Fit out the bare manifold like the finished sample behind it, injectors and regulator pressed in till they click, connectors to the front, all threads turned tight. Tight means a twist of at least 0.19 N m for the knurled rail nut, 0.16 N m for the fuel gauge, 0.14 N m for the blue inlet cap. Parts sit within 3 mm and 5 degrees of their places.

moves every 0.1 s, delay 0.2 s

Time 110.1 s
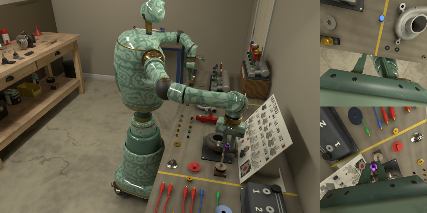C531 R573667455500600499408501539018e505617482 L554681653504600499472500404040e537624725

R510485558501486500500
R509487559501486501500
R510487559501486501500
R510487559501486501500
R510486558501486500500
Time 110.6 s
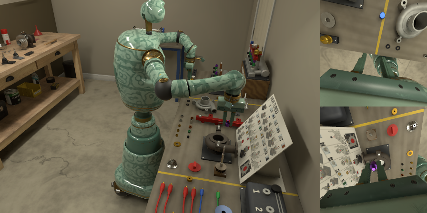C531 R579660486500600499401500514018e508617482 L554681653503600499472500404040e538624725

R510486559501486500500
R510486559501486501500
R510486558501486501500e532488513 Le500500500
R510486558501486500500
R509486558501486500500
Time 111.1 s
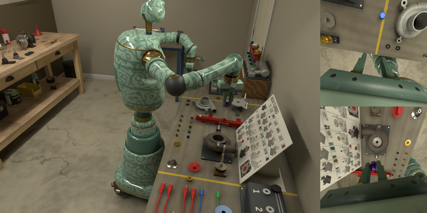C531 R584652517500600499401500488018e523613487 L554681653503600499472500404040e538624725

R509487558501486500500
R510489558500487500500
R511492557500488500500
R511501556501489500500
R512511554501490500500
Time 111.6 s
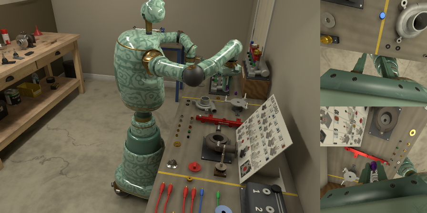C531 R590645548500600499407500464018e542606500 L554681653503600499472500404040e538624725

R511523550501493500500
R511533546
R511540542501499499500
R511543539
R511544538
